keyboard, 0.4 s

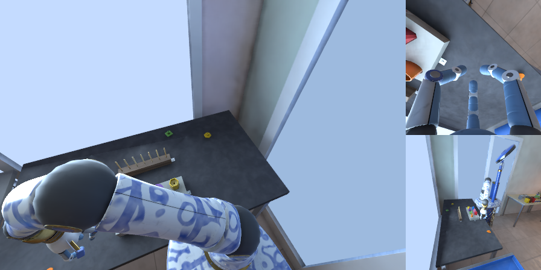R -418 696 114, 2 100 1, -88 2 -47, 30, tips 0 -23 146, 20 11 146, -20 11 146. Base. Camera 802, 0 75 66, 100 0 0

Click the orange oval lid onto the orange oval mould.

> a89 f30 s59 q2
